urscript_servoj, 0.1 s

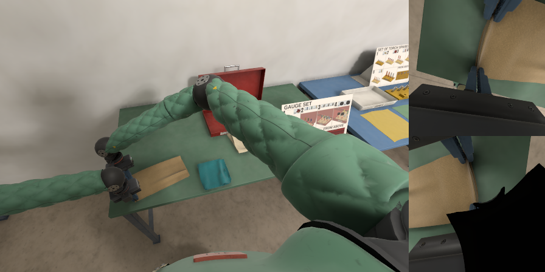R joints 78 -5 -118 76 -81 72 68, 611 245 17, -27 -16 -95, -23 97 -10, 5. L joints 63 56 -106 124 53 -63 90, 506 221 14, 2 -10 -100, 23 -97 10, 5. Torso joints 890. Base. Head -14 49. Camera 140 -13 796, 63 -17 -76, -25 -97 1
servoj([1.3687, -0.0954, -2.0625, 1.3302, -1.4069, 1.2626, 1.1800]) # right
rq_move(244) # right
servoj([1.0993, 0.9845, -1.8517, 2.1596, 0.9314, -1.0967, 1.5696]) # left
rq_move(244) # left
set_torso([0.890])
set_base([0.000, 0.000, 0.0000])
set_head([-0.2490, 0.8491])

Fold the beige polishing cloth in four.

servoj([1.3647, -0.0976, -2.0642, 1.3243, -1.4071, 1.2622, 1.1772]) # right
rq_move(237) # right
servoj([1.0974, 0.9842, -1.8522, 2.1568, 0.9313, -1.0934, 1.5680]) # left
rq_move(239) # left
set_base([0.000, 0.000, 0.0003])
